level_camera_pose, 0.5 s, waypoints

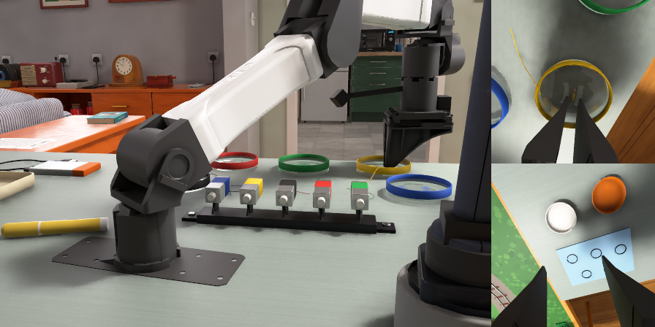R 561 98 590, 1 100 3, -95 0 32, 75. L 243 199 781, 1 100 0, 13 0 99, 15. Camera 217, -1 24 97, 100 2 0
R640525397501600503405500532075 L561550445501600500513500599015

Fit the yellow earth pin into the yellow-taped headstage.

L561550445501600500514500599015
